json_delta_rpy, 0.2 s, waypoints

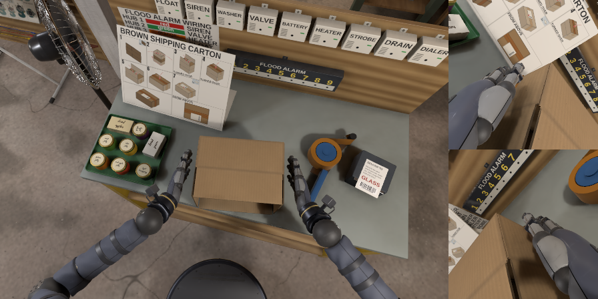R 501 -171 142, 40 90 -18, 81 -43 -38, 30, tips 55 104 75, 26 144 97, 5 154 102, -17 145 98, -40 123 86. L 504 43 141, 37 -91 -18, -83 -41 38, 30, tips 56 -104 74, 27 -143 97, 4 -153 102, -18 -145 98, -40 -124 84. Base. Camera 242 -37 992, 37 3 -93, 5 -100 -1

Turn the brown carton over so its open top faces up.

{"right": {"position": {"x": -0.2, "y": 0.1, "z": 0.0}, "thumb": {"thumb_x": 0.2, "thumb_y": -0.6, "thumb_z": 0.9}, "index": {"index_x": -0.1, "index_y": -0.6, "index_z": 0.6}, "middle": {"middle_x": 0.0, "middle_y": 0.0, "middle_z": -0.1}, "ring": {"ring_x": -0.6, "ring_y": -0.6, "ring_z": 0.7}, "little": {"little_x": 0.0, "little_y": 0.0, "little_z": 0.1}}, "left": {"position": {"x": 0.4, "y": 0.0, "z": -0.1}, "index": {"index_x": 0.0, "index_y": 0.7, "index_z": 0.7}, "middle": {"middle_x": 0.0, "middle_y": 0.1, "middle_z": 0.4}, "ring": {"ring_x": 0.0, "ring_y": 0.5, "ring_z": 0.5}, "little": {"little_x": 0.0, "little_y": -0.2, "little_z": 0.0}}, "base": {"forward": 0.1, "left": 0.0, "turn_left": 0.0}}
